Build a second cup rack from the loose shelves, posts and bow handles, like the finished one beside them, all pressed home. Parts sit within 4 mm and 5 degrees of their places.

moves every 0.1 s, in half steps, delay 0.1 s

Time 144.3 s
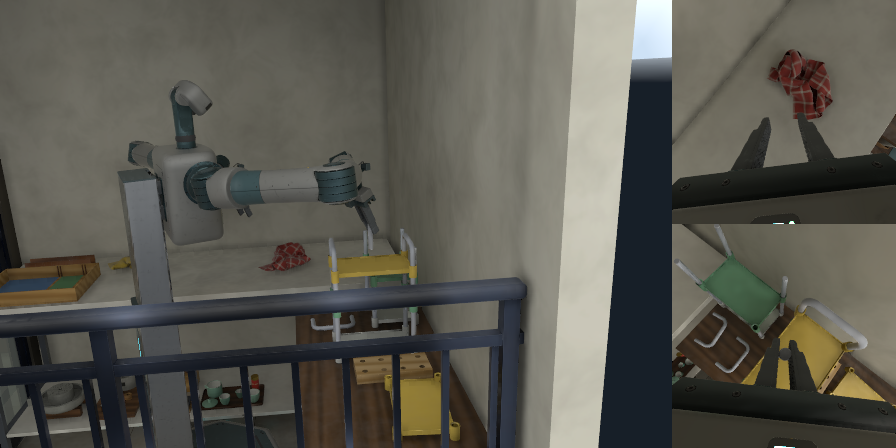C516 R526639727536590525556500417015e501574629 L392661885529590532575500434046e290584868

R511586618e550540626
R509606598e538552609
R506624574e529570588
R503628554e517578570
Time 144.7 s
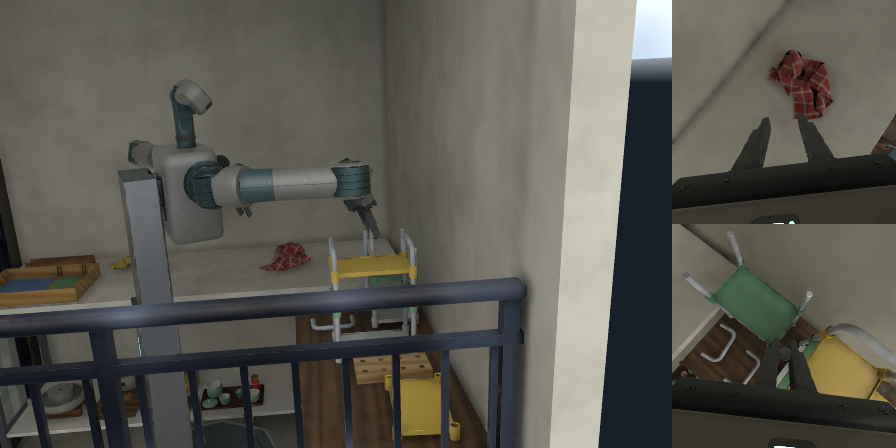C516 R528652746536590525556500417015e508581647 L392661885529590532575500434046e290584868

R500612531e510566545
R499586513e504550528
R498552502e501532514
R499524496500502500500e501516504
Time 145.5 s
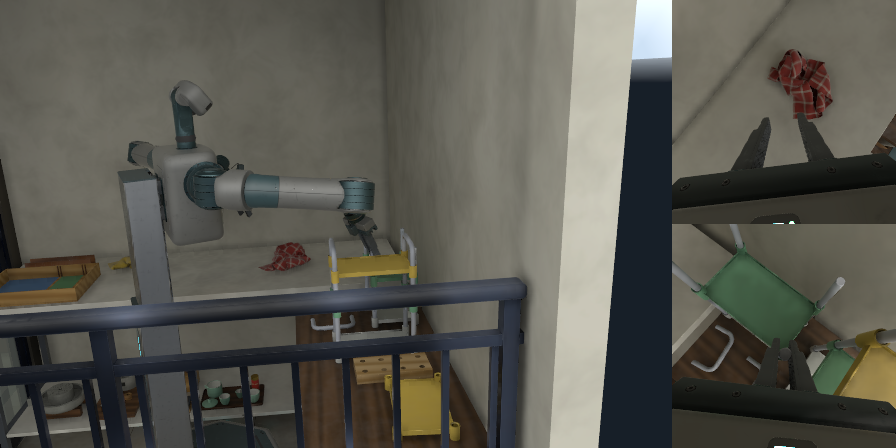C516 R529671752537590525556500417015e509590653 L392661885529590532575500434046e289584868

R499508496
R497518495502498498500
R497528495
R497534495
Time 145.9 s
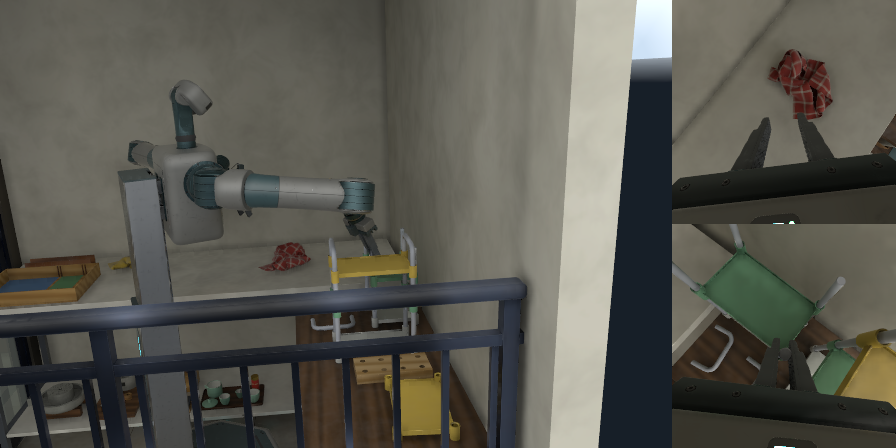C516 R529672752537590525556500417015e509591653 L392661885529590532575500434046e289584868

R499536496
R498536498
R498534498
R498530498
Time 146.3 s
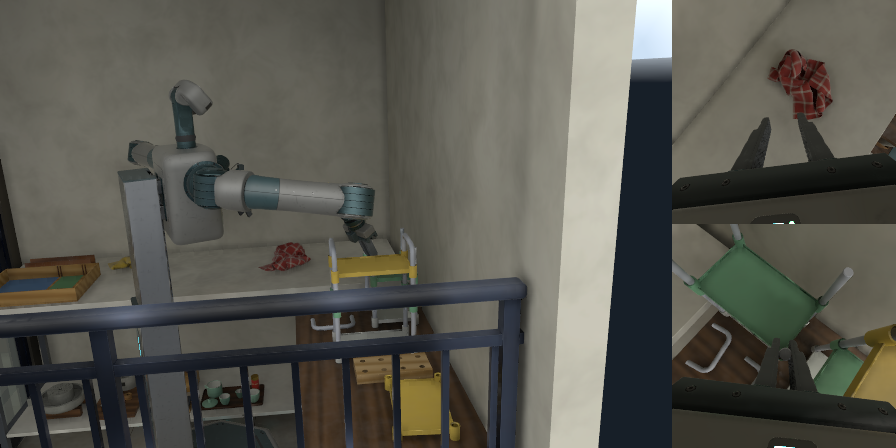C516 R528678752537589525556500417015e509595653 L392661885529590532575500434046e290583868

hold
hold
R499528496
hold
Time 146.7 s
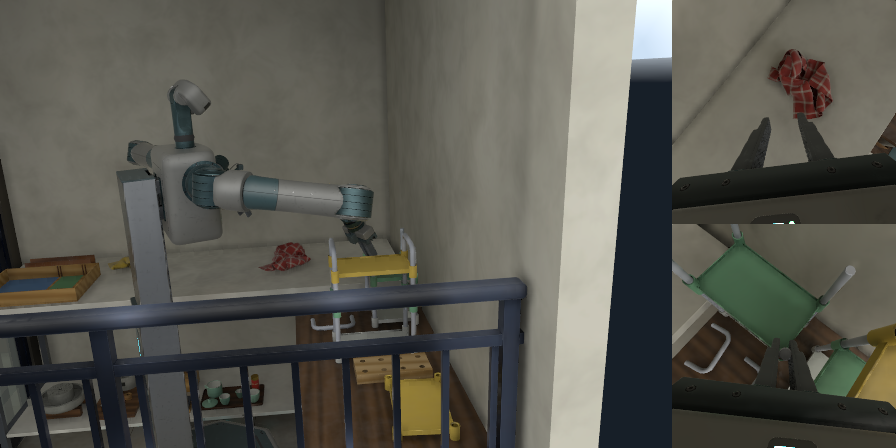C516 R528678752538589526556500417015e509596653 L392661885529590532575499434046e290583869

hold
hold
R497514495e501496506
R497502497498502502531e502494508
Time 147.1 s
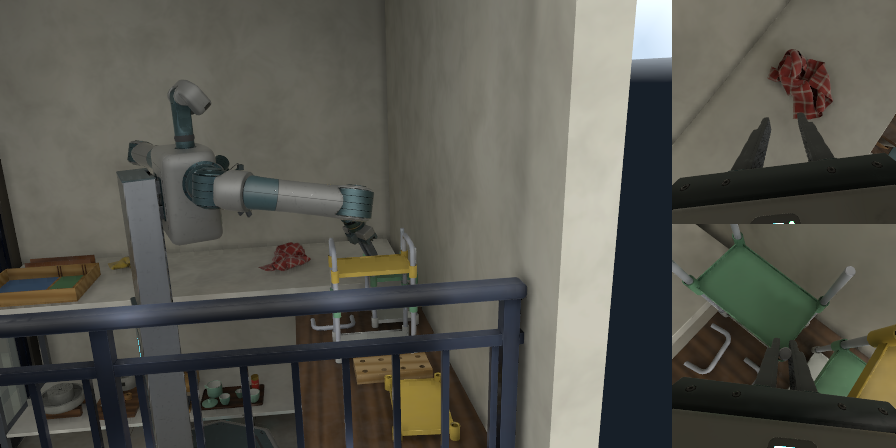C516 R529678752538589526556500417015e509596653 L392661885529590532575500434046e290584869

R497500497e502494508
Re501496506
hold
hold
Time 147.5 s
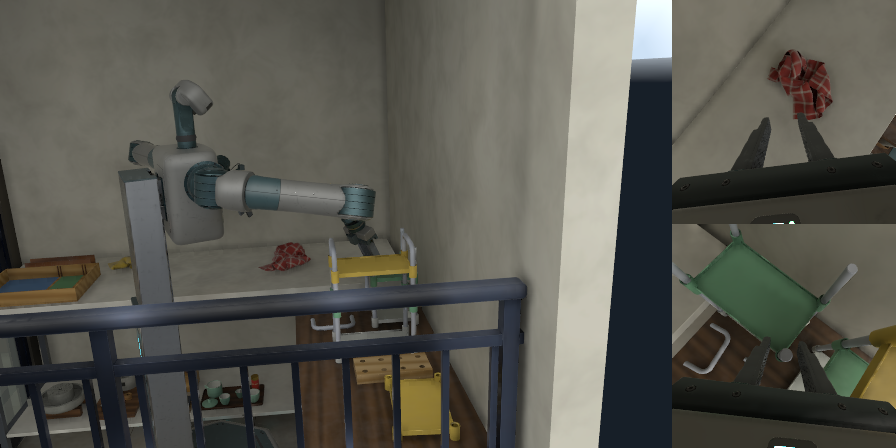C516 R529679752537589525556500417046e509595654 L393661885529590532575500434046e290584868

hold
hold
hold
hold
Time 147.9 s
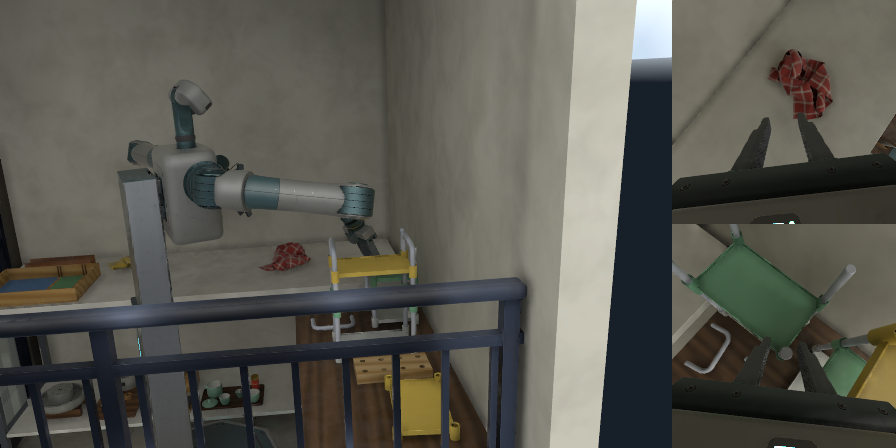C516 R528678752537589525556500417046e509595653 L392661885529590532575500434046e290583868

hold
R490482492
R483462487
R470428476500498500500
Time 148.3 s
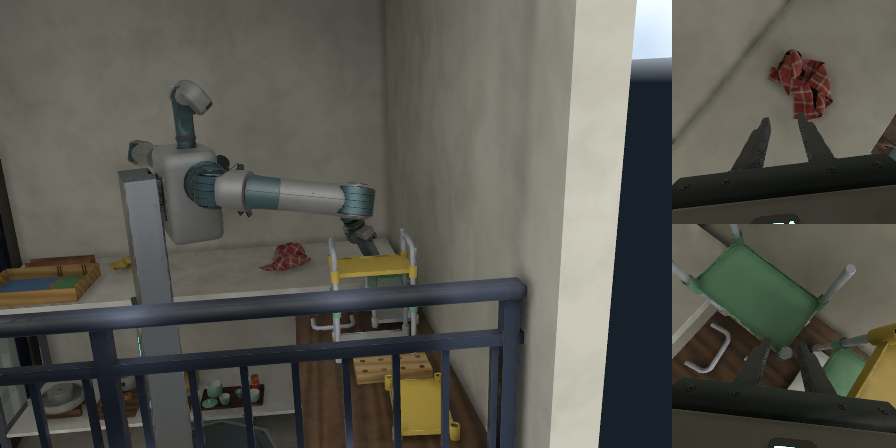C516 R528677751537589525556500417046e509594653 L392661885529590532575500434046e289583868

R464402465498494500500
R469382443492488502500e490422445 Le504500501
R479382421486480503500e481412430
R501390398483476506500e471414412
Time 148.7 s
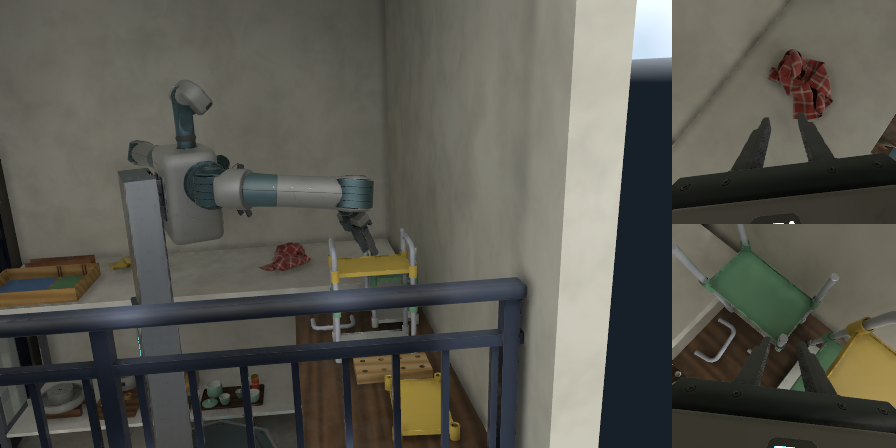C516 R523661745536590524560498420046e508584645 L392661885529590532575500434046e289584868

R517406380481470506497
R531424367479468509500
R539444359479466509494
R542466354479466509500
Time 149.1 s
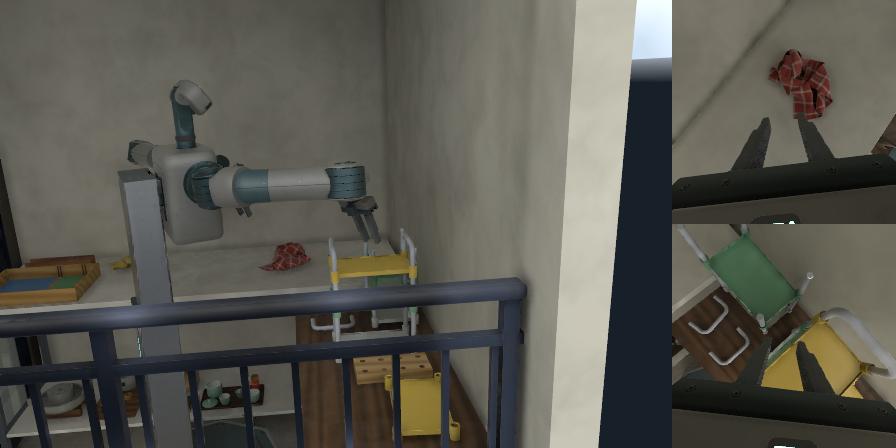C516 R526649728530593520571493430038e503576632 L392661885529590532575499434046e290583868

R542484352479464509497e443492398
R542504350479462509500
R539522348479462509497
R538540351482462510500
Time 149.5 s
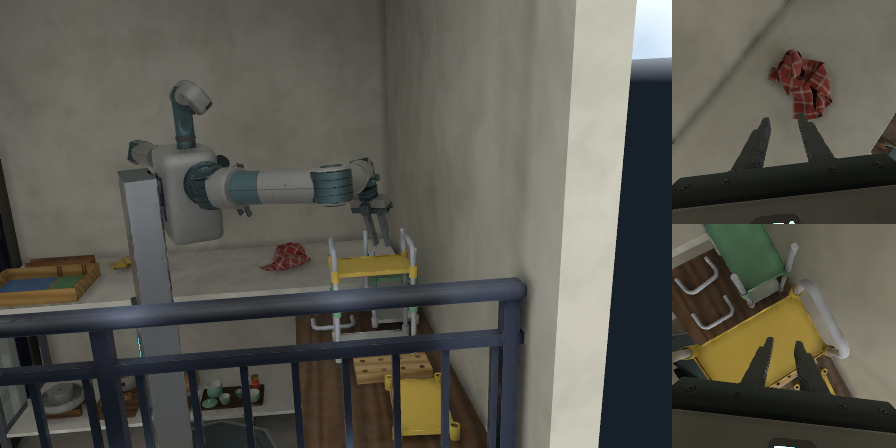C516 R533647703521597514585489448032e492575612 L392661885529590532575500434046e290583868

R536552353482462510497
R531564356482462510500
R527572359484460510496e464524457
R518580363484462512500e467520462
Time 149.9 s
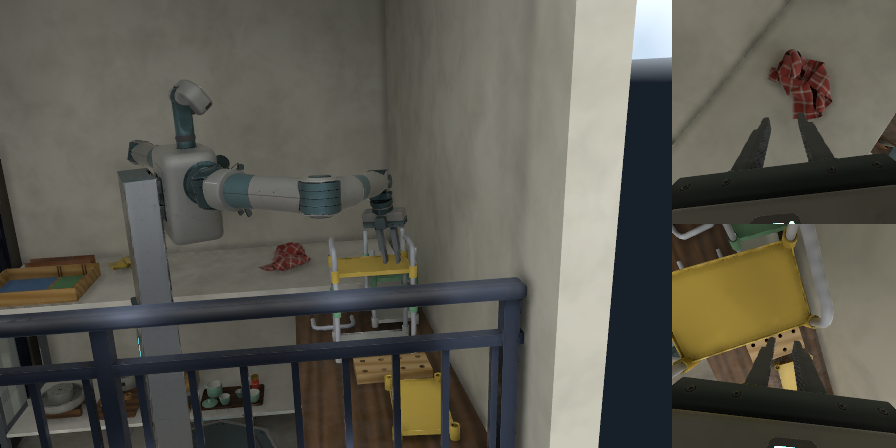C516 R538656680513599509594491467025e484579603 L392661885529590532575500434046e290583868

R512584366486462511497
R505588368486464511500
R497590372488466511500
R489594373490468510500
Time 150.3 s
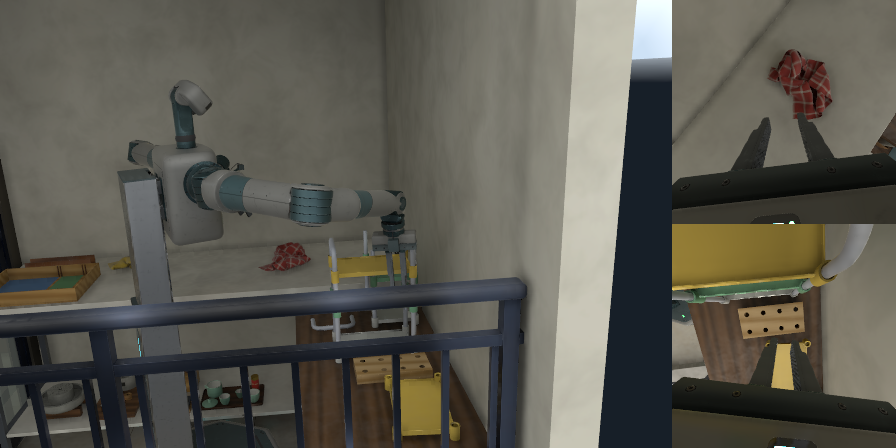C516 R540668662506600504599495485022e480582598 L392661885529590532575500434046e290583868

R483594375492472510500
R478596376493480508500
R476596378
R473600383
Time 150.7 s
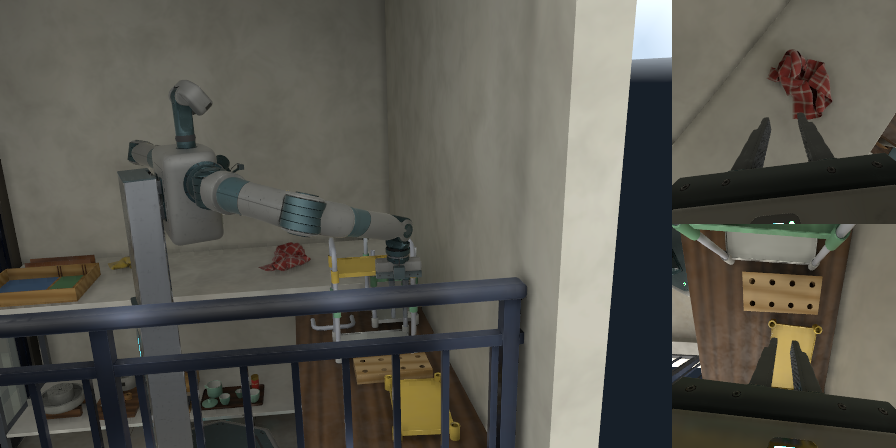C516 R537685641500600501600500500022e474587592 L392661885529590532575500434046e290583868

R471602385
R468606390
R470610396
R472614406e498520498
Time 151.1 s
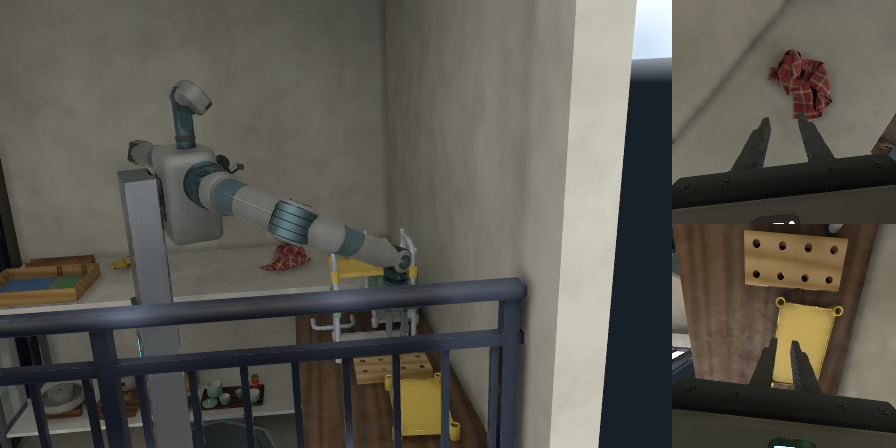C516 R533699625499600500600501500022e469590589 L392661885529590532575500434046e290583868

R475616421
R482600443
R487580466
R492548483
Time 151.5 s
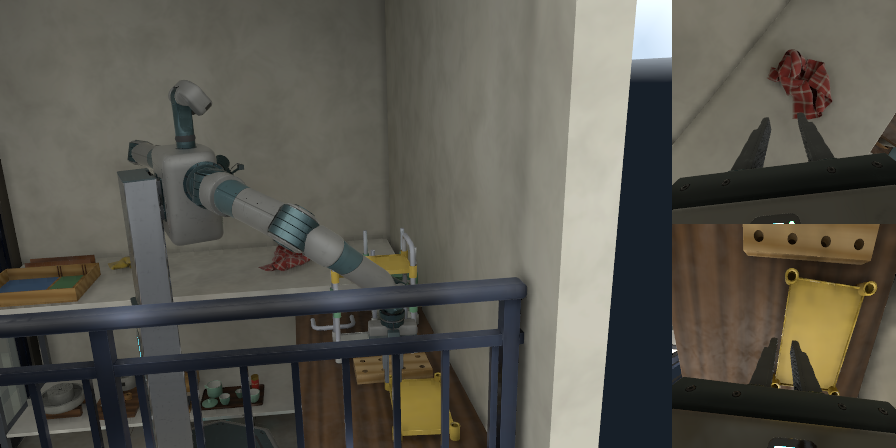C516 R529718613499600500600501500022e470594590 L392661885529590532575500434046e290583869

hold
hold
hold
hold
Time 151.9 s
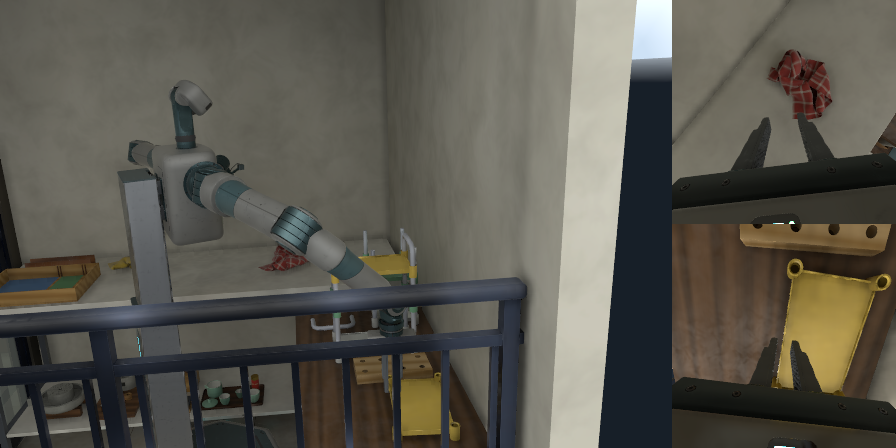C516 R529721612500600500600500500022e471596591 L392661885529590532575500434046e290583869

hold
hold
R498498502
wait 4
R498510500
R498524500
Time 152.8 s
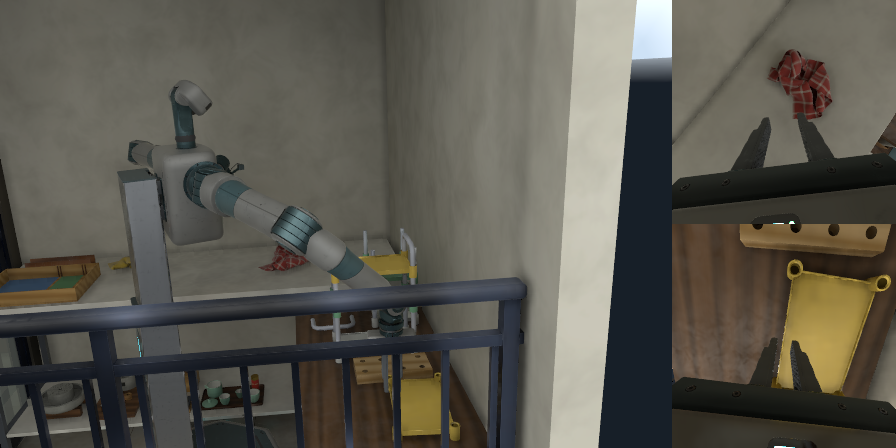C516 R529721613500600500600500500022e471596591 L392661885529590532575500434046e290583869

R498546498
R498562498
R498560500
R498550500
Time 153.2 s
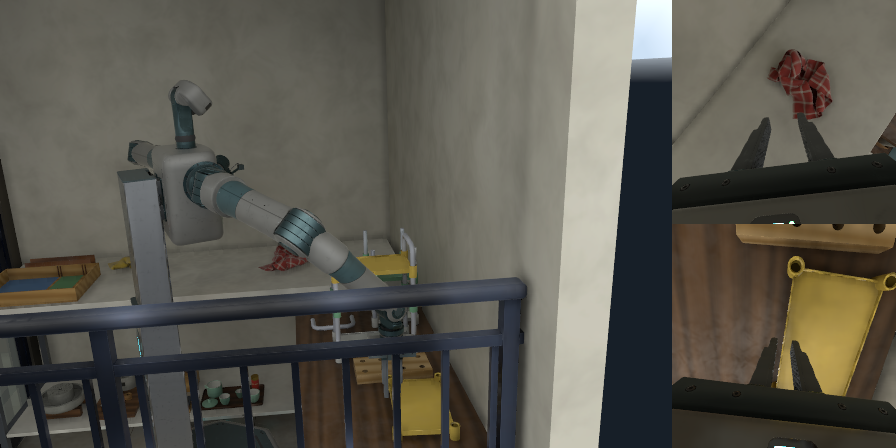C516 R529729613499600500600501500022e475600594 L392661885529590532575500434046e290583869

R498530500
hold
hold
hold
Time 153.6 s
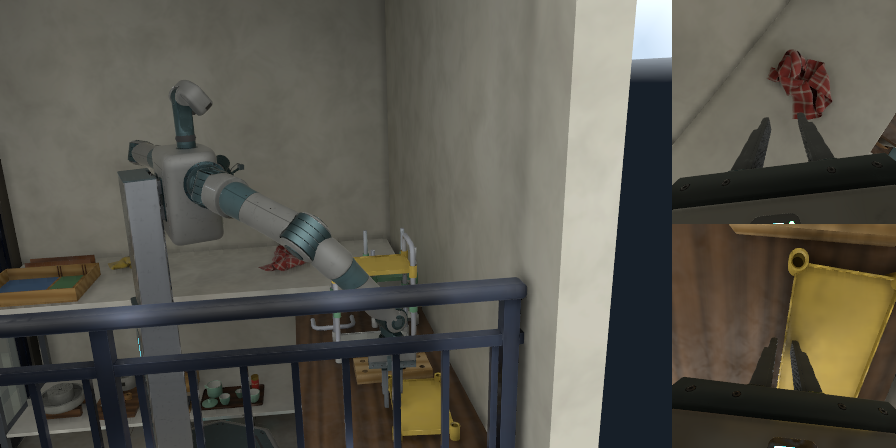C516 R529734613500600500600500500022e476602596 L392661885529590532575500434046e290583868

hold
R498498500500500500477
hold
hold
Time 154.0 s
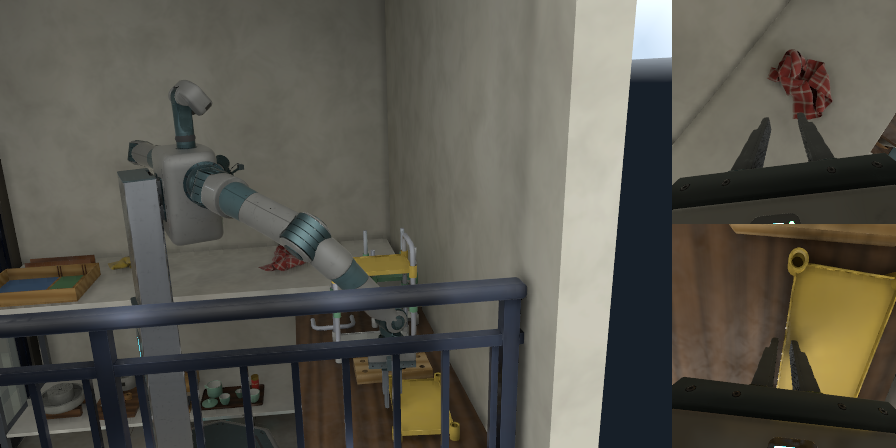C516 R529734613500600500600500500002e476602596 L392661885529590532575500434046e290583869

hold
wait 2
R500484500
R500466500
R501434504
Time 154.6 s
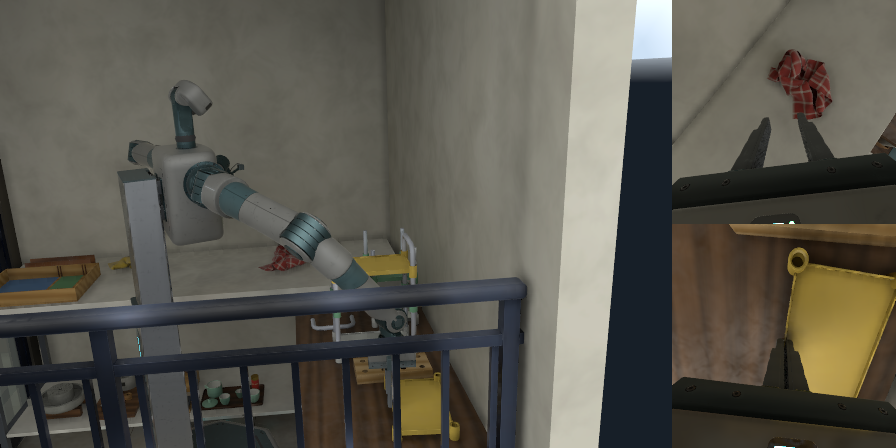C516 R529732613499600500600501500002e476601595 L393661885529590532575500434046e290583869

R500406510
R502378518
R502362530
R504356538
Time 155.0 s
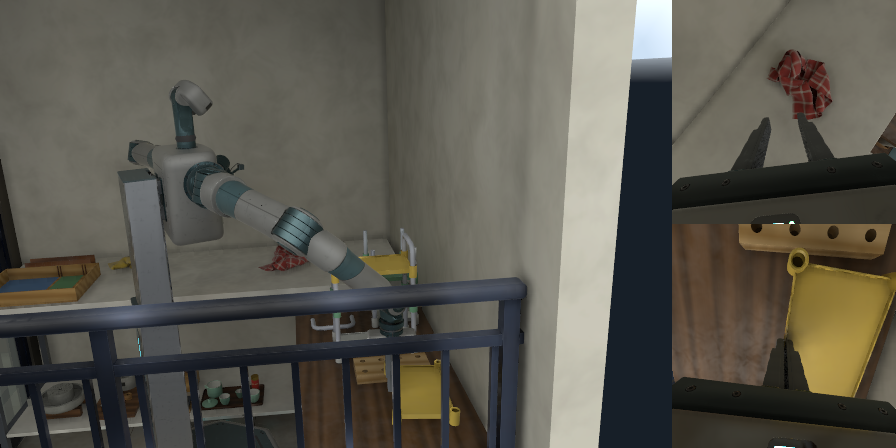C516 R529716615499600500600501500002e470594589 L392661885529590532575500434046e290583868

R506354546502498498500
R507356550
R505356554
R506358556
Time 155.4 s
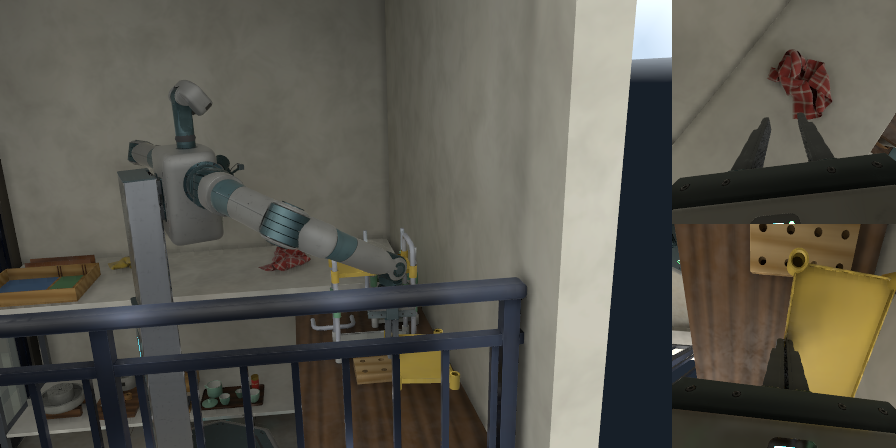C516 R530697621500600500600500501002e465590585 L392661885529590532575500434046e290583869

R505360560500498498500
R505362562e504476501
R504362567e511476506
R504362569e521474514
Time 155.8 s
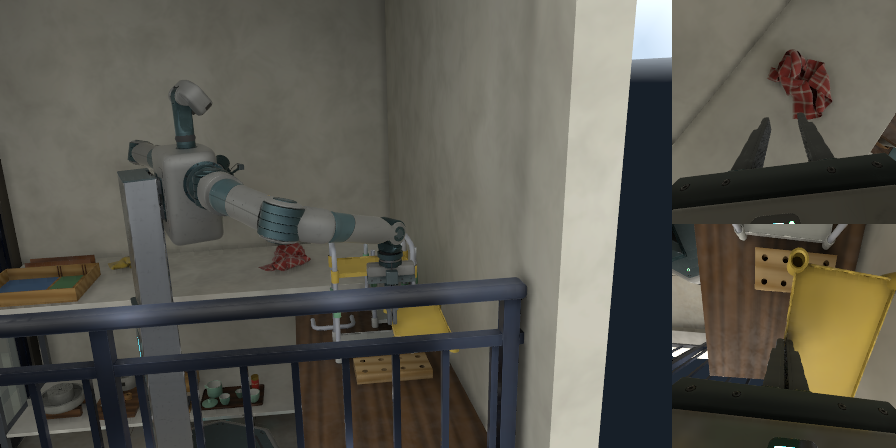C516 R531676631501600500600499501002e463587584 L392661885529590532575500434046e290583869

R505366572e527474521 Le502504500
R504366575500498498500e534474527
R503370579e539470530
R502372584e545462537
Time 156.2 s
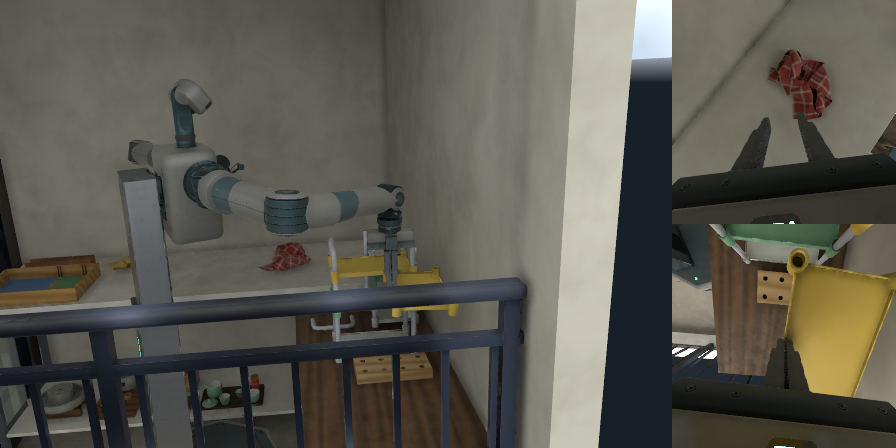C516 R533652643501600500600499502002e468582588 L392661885529590532575500434046e290584869

R501376592
R499386600502498498500
R497396609
R493414620
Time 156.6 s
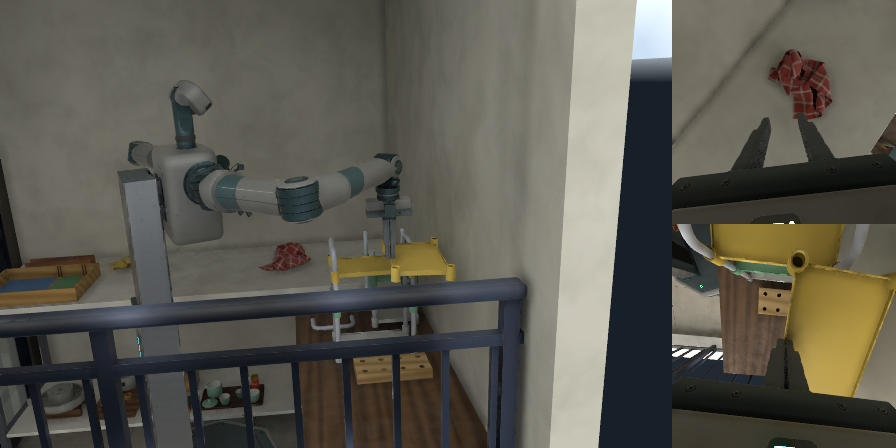C516 R533636656501600500600499502002e474577593 L392661885529590532575500434046e290584868

R489432631
R487456640500498498500
R484476647e569462592
R485494648
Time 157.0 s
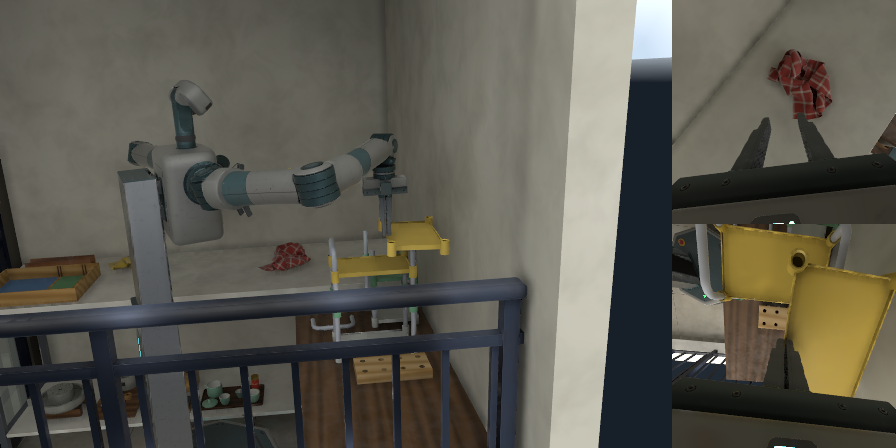C516 R532626677502600500600498503002e484571604 L392661885529590532575500434046e290584868

R485504648502498498500
R485508648
R487510648
R487510648502498498500e554482619
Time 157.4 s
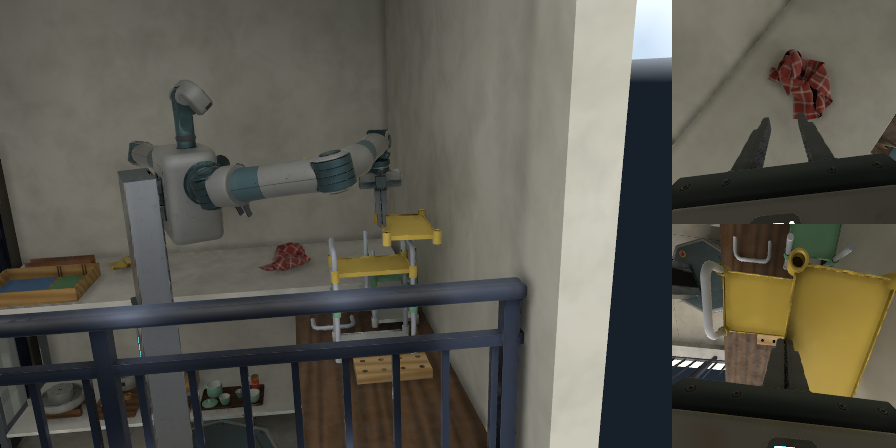C516 R530627703502600500600498504002e498566624 L392661885529590532575500434046e289584868

R487512648e549482624
R487512650
R487510648
R487510648502498498500
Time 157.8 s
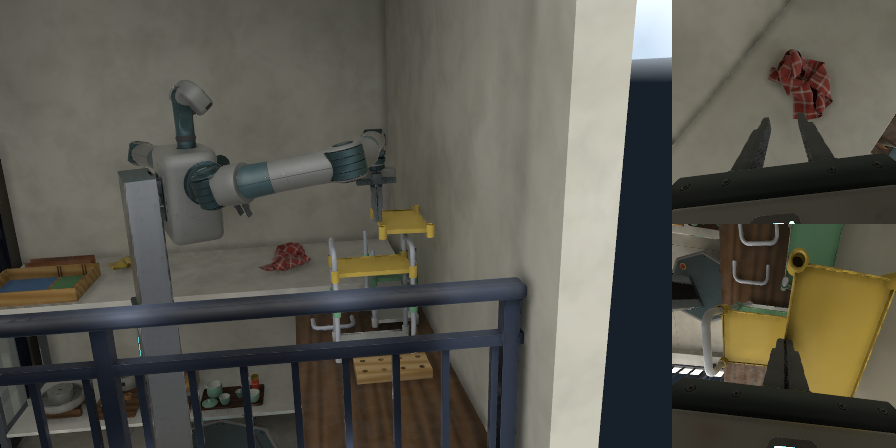C516 R529630727502600499600498505002e505563644 L392661885529590532575500434046e289584868

R487508648
R485508648
R482510647e512498643
R482516645
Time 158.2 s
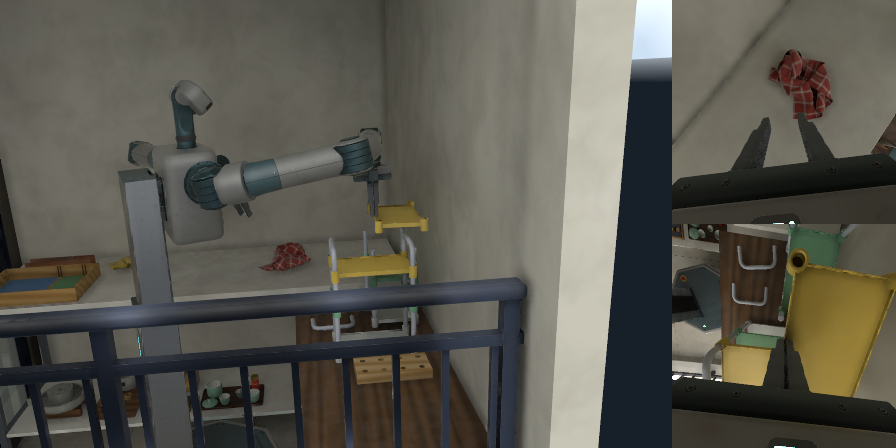C516 R527631750503600499600497505002e509563666 L392661885529590532575500434046e289584868

R482526643501498496500
R482544635
R481564623
R486588595
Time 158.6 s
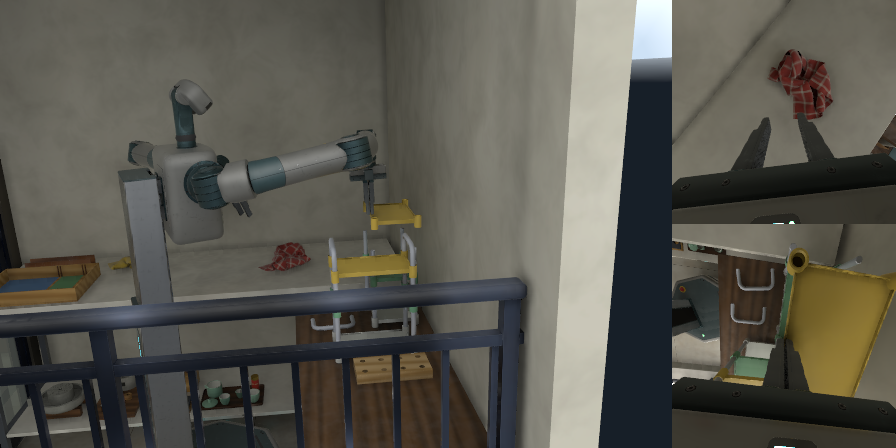C516 R525637772503600499600497506002e509566688 L392661885529590532575500434046e289584868

R488604568
R493598536
R495578515
R498548502
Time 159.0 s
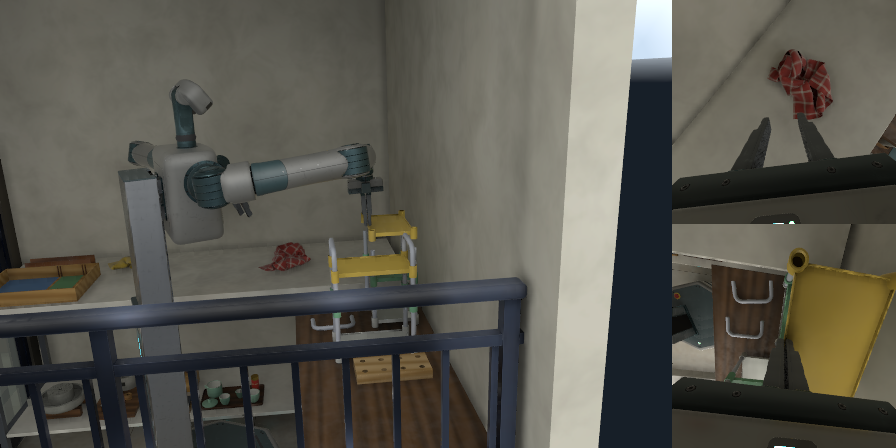C516 R523653781504600499600496506002e509575697 L392661885529590532575500434046e289584868

hold
hold
R500498498502500498500
hold
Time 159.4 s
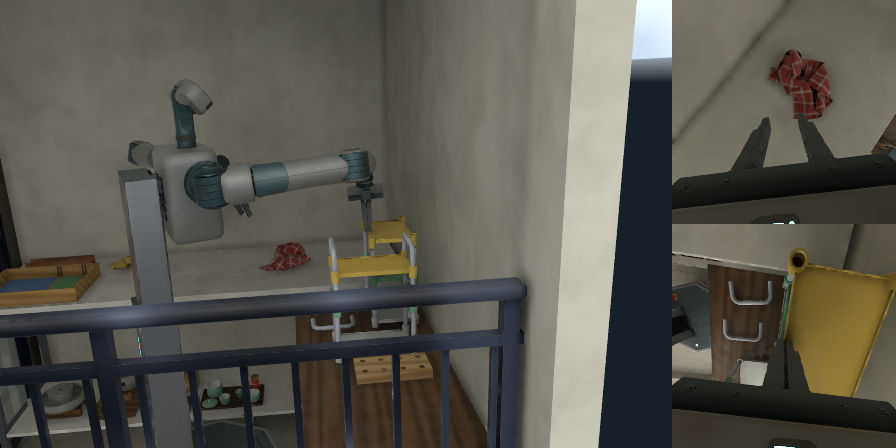C516 R523656782504600500600496506002e509577698 L392661885529590532575500434046e289584868

R499496496
hold
R499498496
R501504496
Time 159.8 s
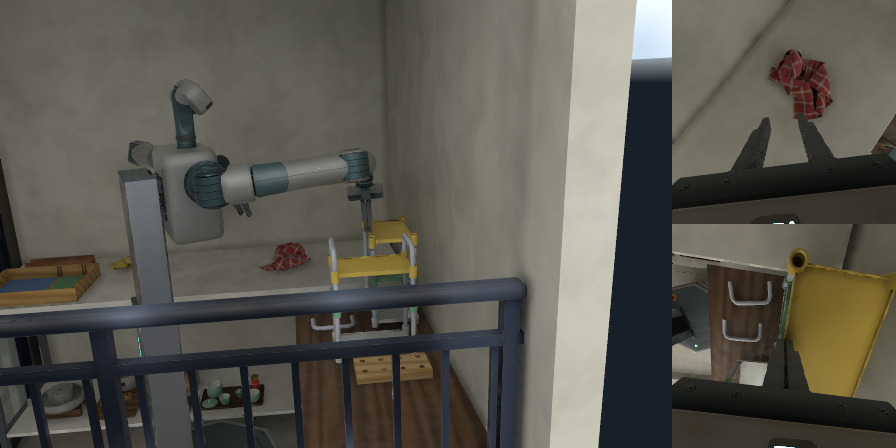C516 R523656781504600500600496506002e509577697 L392661885529590532575500434046e289584868

R505514495502498498500
R505522495
R503526495
R501526496
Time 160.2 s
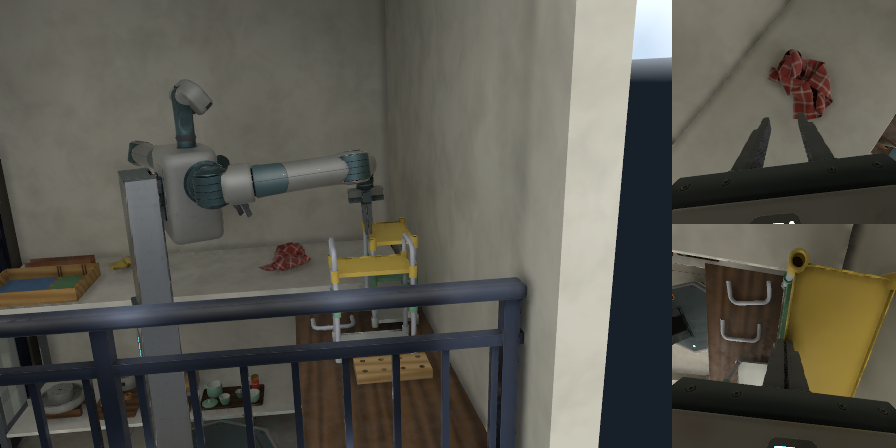C516 R524659781505600500600495507002e509579697 L392661885529590532575500434046e289584868

R499526496
R501530496
R501526496
R502514498
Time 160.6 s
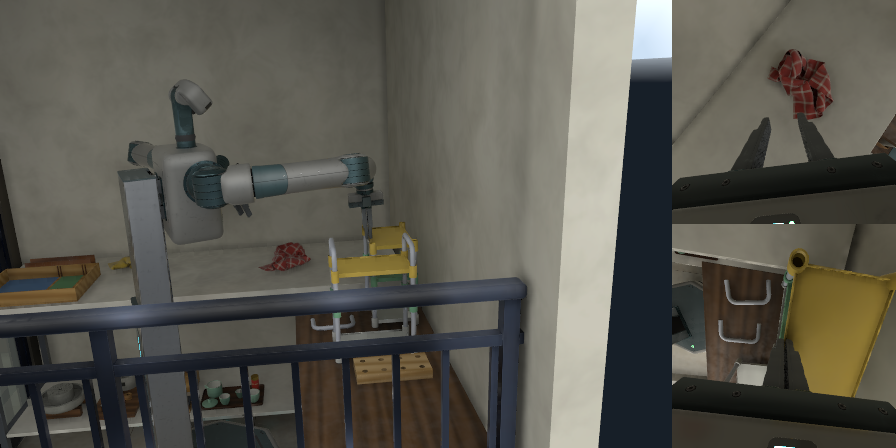C516 R524663781505600501600495507003e509581697 L392661885529590532575500434046e290584868

hold
hold
hold
hold
R501502496
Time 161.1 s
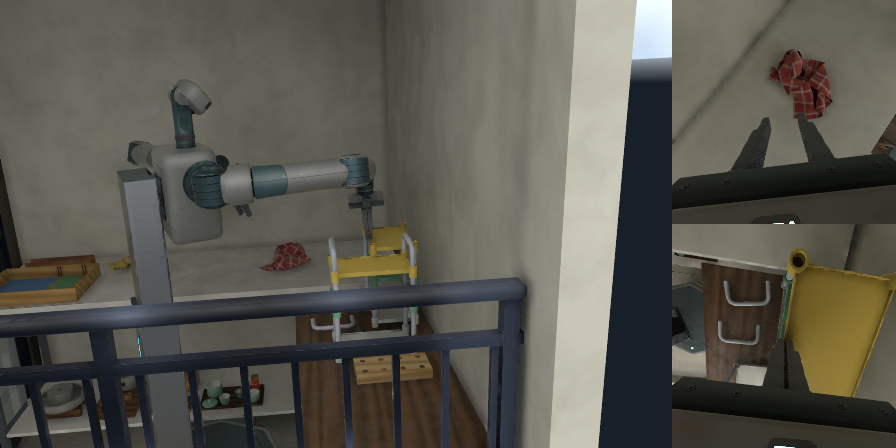C516 R524663781505600501600495506002e509581697 L392661885529590532575500434046e290584868

R501498496498498500520
hold
hold
R497496497
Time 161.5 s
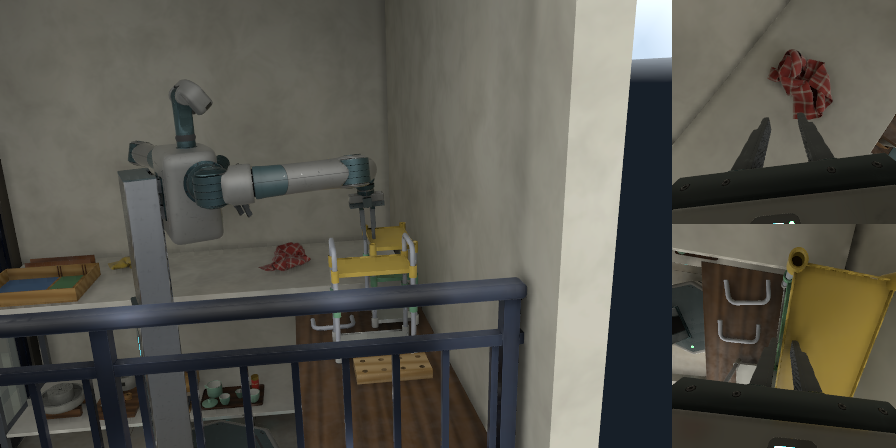C516 R525663781504600500600495507022e509581697 L392661885529590532575500434046e290584868

hold
hold
hold
hold
hold
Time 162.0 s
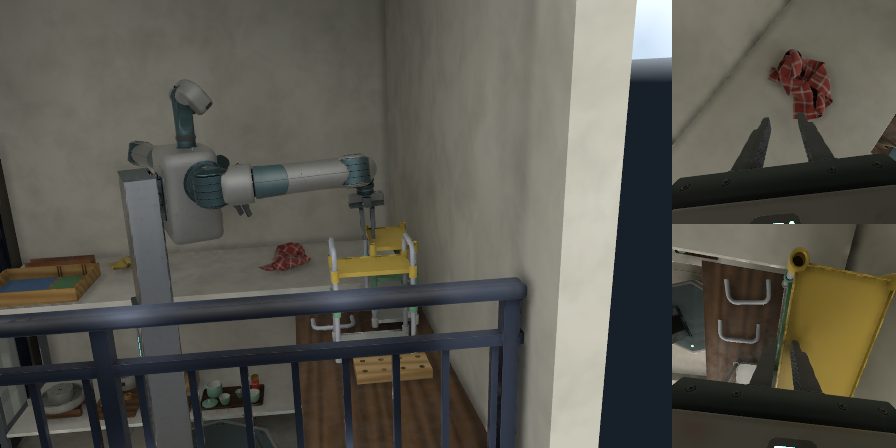C516 R524663781505600500600495507022e509581697 L392661885529590532575500434046e289584868

hold
hold
R499498494
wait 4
R497480497 L512508489500502500500
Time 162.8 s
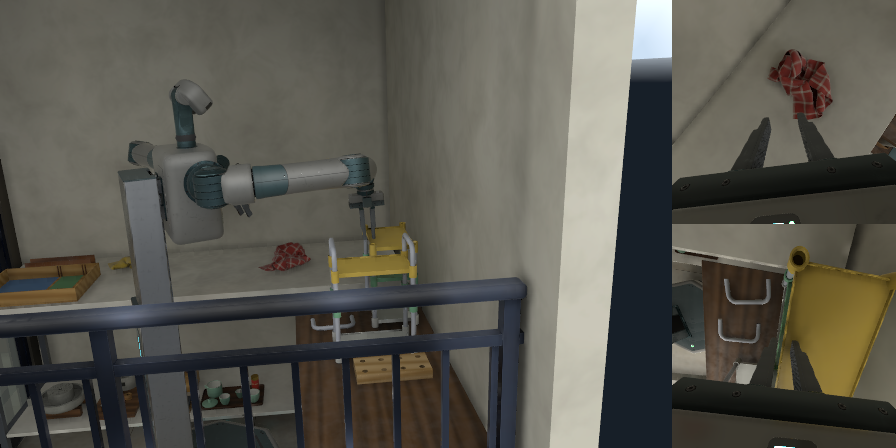C516 R524663781505600500600495507022e509581697 L392661885529590532575500434046e289584868

R499462496 L526520480500504500500
R499440488e499462488 L555540462500508502500
R500432471 L576558445498510502500
R502436434 L595570429499514504500
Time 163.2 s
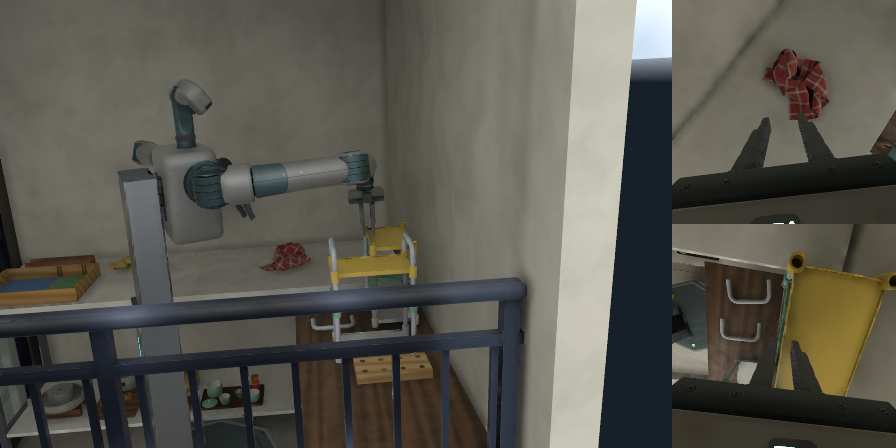C516 R524656780505600501600495507022e509576695 L399666881529590531573500432046e298585874

R506446394 L601574419499516504500
R506456364500500500500 L603574406499518504500
R507460349 L599570397498518502497
R505462343 L593566388498518502500
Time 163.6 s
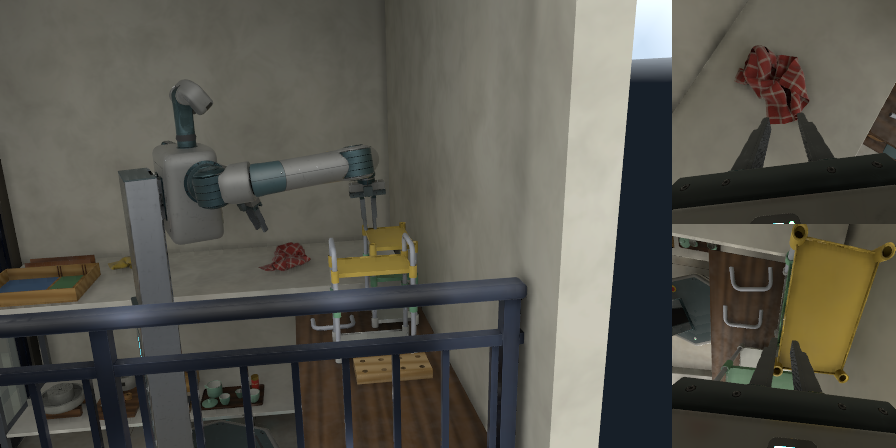C516 R525648762505600501600495507022e511571677 L415678868530591528567501425043e323589886

R505464343e490478357 L585562382498520502500
R506466345 L580556375498520502500e678556521
R505468354 L576550369497520503500e680554509
R504472376 L571544364497520503500
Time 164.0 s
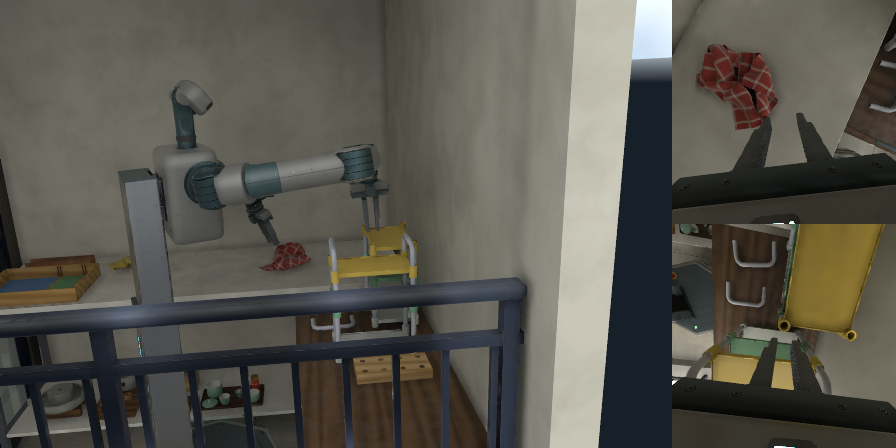C516 R526643739506600501600494507022e508568654 L428688849531592524559501419043e350598890

R503478407 L569542363498522502496
R500486443 L566540361498522502500e673568467
L566542361498522502495e670568455
L567542363498522502500e664566444
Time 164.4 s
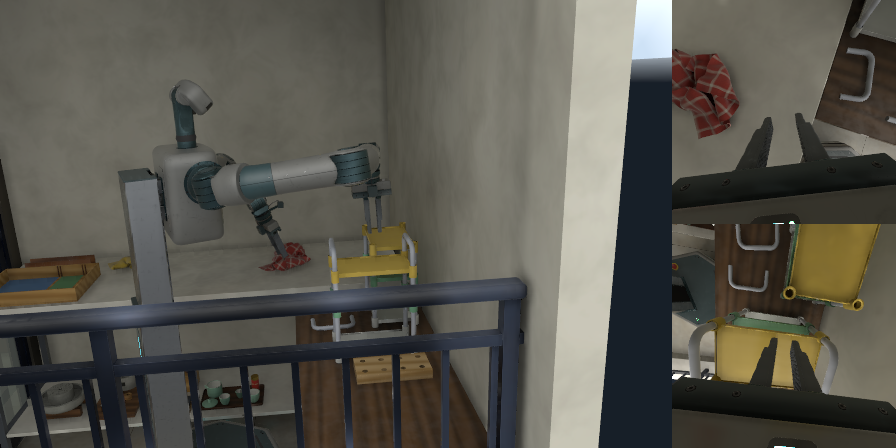C516 R527640727505600501600495507022e506567643 L438694828532593520549502413038e377608886

L569544363498522502500e658564434
L571544364498522502500e648562425
L574544366498522502500e638558417
L576544367498522500500e626556412
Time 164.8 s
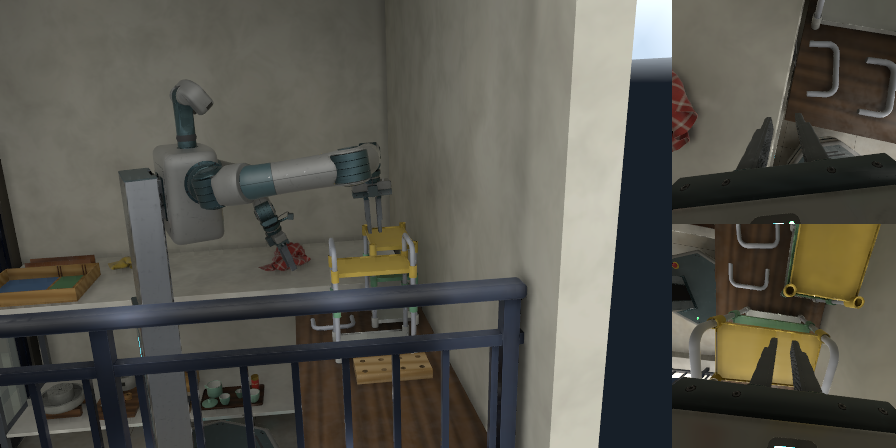C516 R527640727505600500600495507022e506567643 L450702807532593515538502408038e401618874

L576544367498522500500e617550407
L574544368498520500500e610548403
L574542368498520500500e603542398
L574542366498520500500e596540394
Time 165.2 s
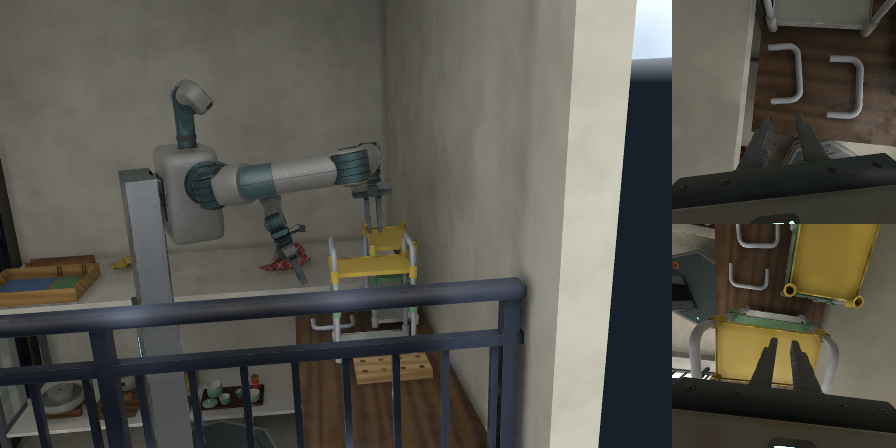C516 R527640726505600500600495507022e506567643 L460708789533594512529502404038e415624863

L574538366498520500500e587536391
L571538364498520498500e580534387
L572540366498518498500e572532386
L569548373498518498500e562532387
